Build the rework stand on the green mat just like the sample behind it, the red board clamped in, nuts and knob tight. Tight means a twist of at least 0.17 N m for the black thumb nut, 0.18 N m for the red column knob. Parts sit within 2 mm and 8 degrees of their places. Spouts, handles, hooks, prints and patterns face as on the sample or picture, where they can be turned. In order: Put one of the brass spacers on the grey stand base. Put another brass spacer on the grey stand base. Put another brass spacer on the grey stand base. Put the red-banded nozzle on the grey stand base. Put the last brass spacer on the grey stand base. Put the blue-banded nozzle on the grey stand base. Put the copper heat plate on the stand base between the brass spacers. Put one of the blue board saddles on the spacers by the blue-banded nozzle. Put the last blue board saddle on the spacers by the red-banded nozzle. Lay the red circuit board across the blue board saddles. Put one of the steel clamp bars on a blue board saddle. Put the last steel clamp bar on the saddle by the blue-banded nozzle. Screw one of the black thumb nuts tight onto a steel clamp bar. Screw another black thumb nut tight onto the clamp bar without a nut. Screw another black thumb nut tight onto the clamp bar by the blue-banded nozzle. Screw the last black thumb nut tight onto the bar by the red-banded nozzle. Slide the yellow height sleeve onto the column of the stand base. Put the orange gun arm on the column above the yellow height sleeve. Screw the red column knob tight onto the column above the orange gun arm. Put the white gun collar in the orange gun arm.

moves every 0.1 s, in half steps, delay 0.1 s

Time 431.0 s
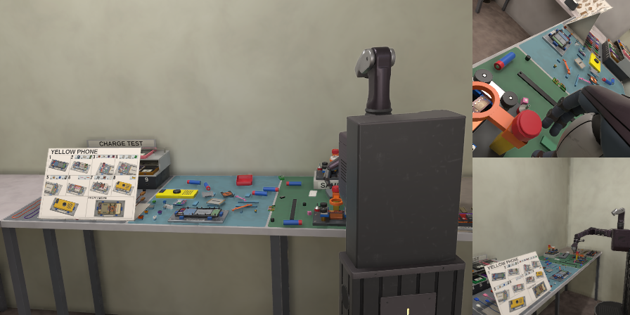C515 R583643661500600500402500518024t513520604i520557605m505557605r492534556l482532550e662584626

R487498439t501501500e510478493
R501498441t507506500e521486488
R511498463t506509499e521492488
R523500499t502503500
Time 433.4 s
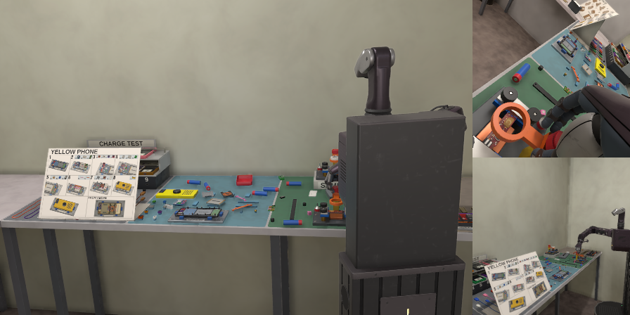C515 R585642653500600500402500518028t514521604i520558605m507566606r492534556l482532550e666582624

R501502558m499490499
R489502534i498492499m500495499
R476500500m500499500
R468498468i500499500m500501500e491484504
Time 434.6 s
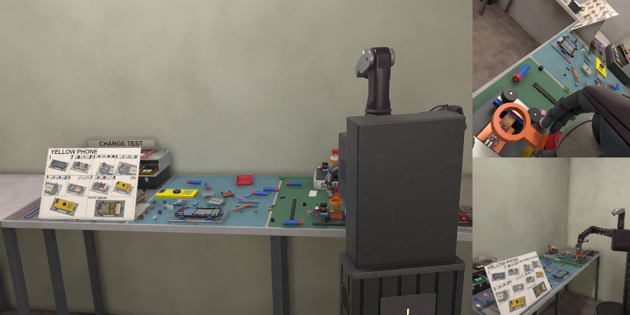C515 R585642653500600500402500518028t513521604i520558605m507566607r492534556l482532550e666582624

R501502558m498490498
R488502535i498492499e473500514
R476500500m500499500
R470498467i500499500m500501500
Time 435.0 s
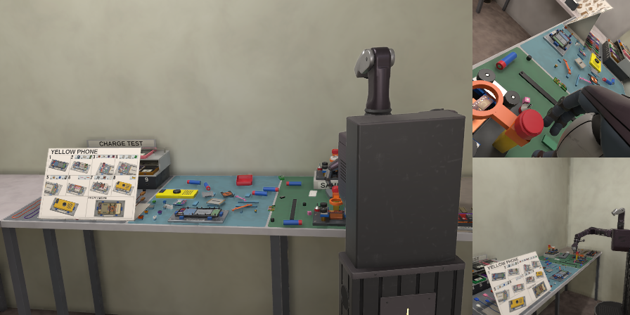C515 R584643662500600500402500518025t513520604i520558605m505557605r492534556l482532550e661583626

R476498444
R488498437
R499498442t507506500i500501500
R509498464t507508499
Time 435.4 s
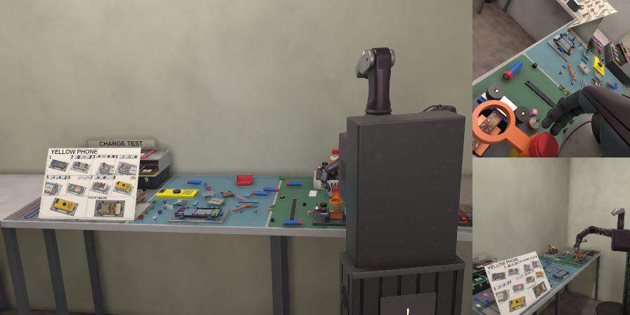C515 R581643652500600500402500518029t510517605i520558605m505558605r492534556l482532550e663579625

R523500499t502502500
R527500528
R521500551t499499500e501514502
R512500563e487512509
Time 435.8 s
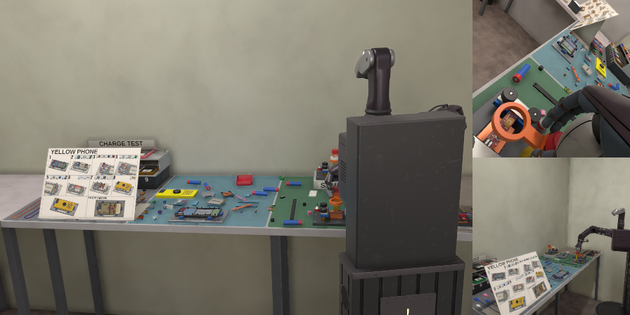C515 R585642653500600500402500518029t514520604i520559605m507566606r492534556l482532550e666581624

R499502559t499500500m499490498e477510513
R488502535i499492499
R476500500m500499500
R470498467i500499500m500501500
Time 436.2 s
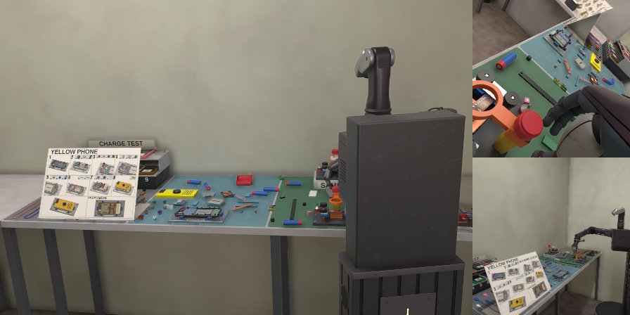C515 R584643662500600500402500518025t513520604i520558605m505557605r492534556l482532550e661582626

R476498444
R488500437
R499498442t508506500
R509498464t507508499e516484489
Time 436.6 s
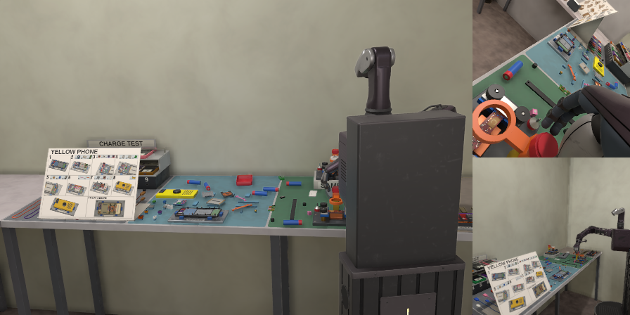C515 R581643652500600500402500518029t510517605i520558605m505558605r492534556l482532550e663579625

R523500499t502503500e521496488
R527500528t499500500
R521500551
R512500563
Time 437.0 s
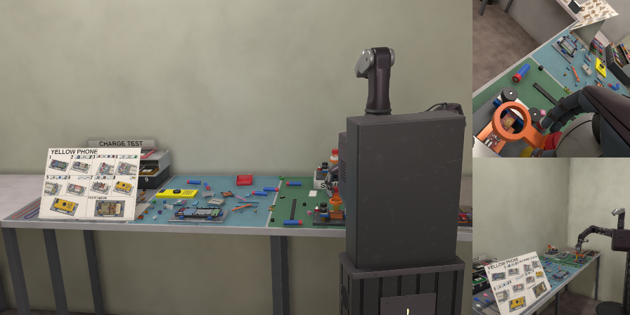C515 R585642653500600500402500518028t513521604i520558605m507565606r492534556l482532550e665580624

R501502558m498491499
R494502541i498493499m499495499
R493500517i499496499m500499500
Ri500499500
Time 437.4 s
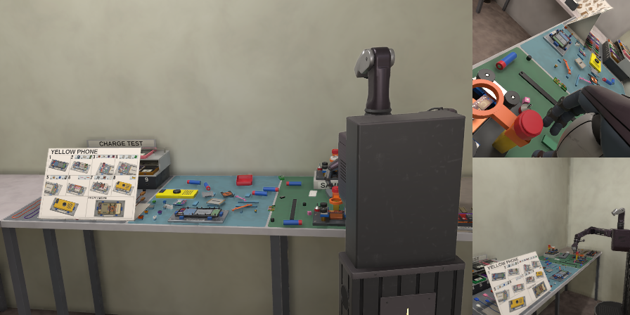C515 R585643663500600500402500518025t513520604i520558605m505557605r492534556l482532550e662583626

Rm500501500
hold
R493498493
R480498482
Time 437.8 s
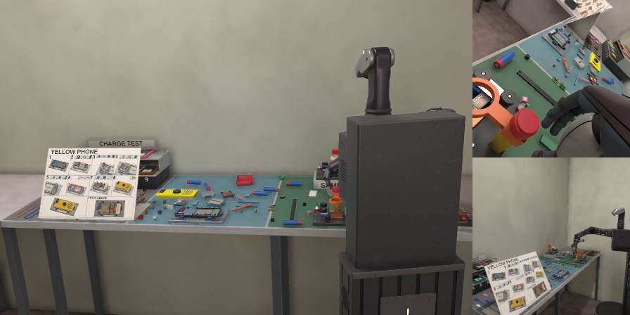C515 R585643663500600500402500518025t513520604i520558605m505558605r492534556l482532550e662583626

R473498465e496484501
R477500445e501474497
R488500437
R500500440t508505500
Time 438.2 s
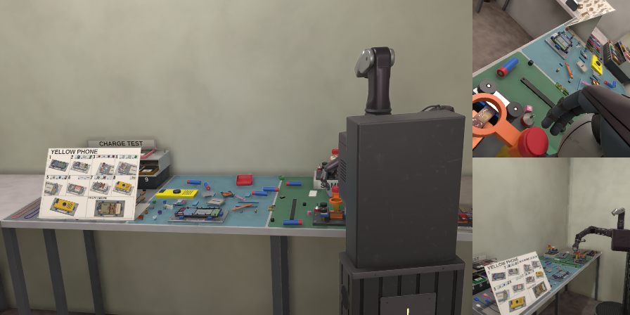C515 R581643656500600500402500518032t505514604i520558605m505558605r492534556l482532550e662578626

R510498462t509509500
R522500497t503503500
R528500530t500501500
R521500551t499499500
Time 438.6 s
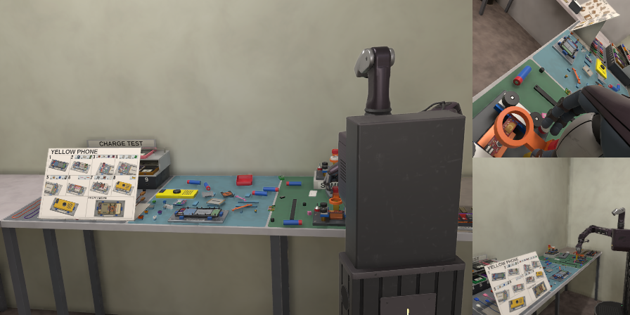C515 R584643651500600500402500518025t514521604i520558605m505560605r492534556l482532550e665579624

R513500564t499499500
R502502562m498490498
R490502541e473500514
R475500503i499495499m500499500e480492509
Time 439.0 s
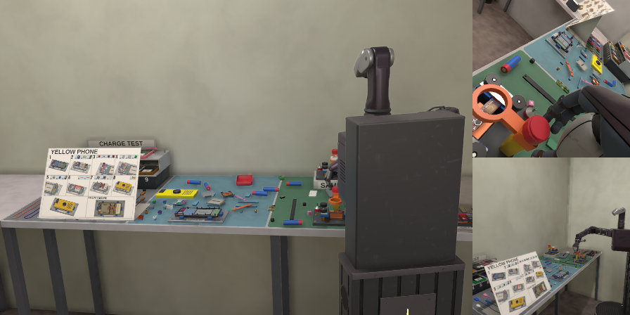C515 R585643662500600500402500518026t513520604i520560606m505558605r492534556l482532550e662582626

R470496467i500499500e488482504
R476498444
R488498437i500501500
R498498438t509504500
